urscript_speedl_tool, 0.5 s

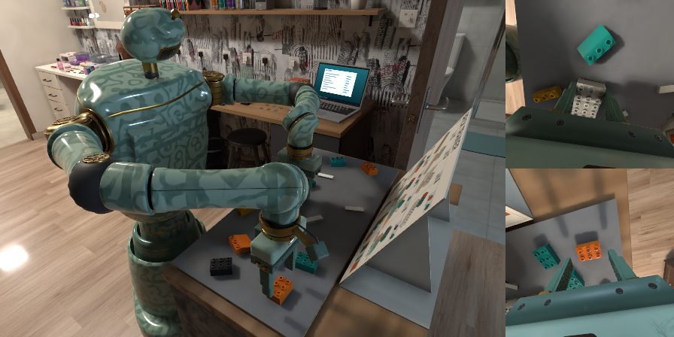R 29 483 401, -1 100 1, -61 0 -79, 66. L 105 507 713, 0 100 1, 82 1 -58, 46. Base. Camera 544, -2 51 86, 100 5 0

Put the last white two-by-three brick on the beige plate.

speedl(in_tool([0.000, 0.000, 0.009, 0.00, 0.00, 0.00]), a=5) # right
rq_move(102) # right
speedl(in_tool([0.001, -0.004, 0.018, -0.01, 0.00, 0.00]), a=5) # left
rq_move(170) # left
set_base([0.000, 0.000, 0.000])
